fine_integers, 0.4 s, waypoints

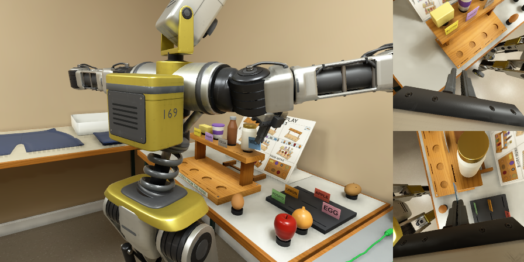R 333 -129 238, 13 35 -93, 94 -33 0, 1. L 363 382 264, 16 -44 -88, -94 -35 0, 12. Base. Camera -452 -463 462, 77 60 -24, 62 -78 3
33309,-12910,23810,-23553,-16724,-4601,115,36264,38167,26421,23056,-16076,5731,1215,0,0,0

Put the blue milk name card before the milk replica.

34895,-6578,21322,-23619,-16792,-4443,0,36247,38173,26407,23047,-16075,5741,1215,-15,-1,-2
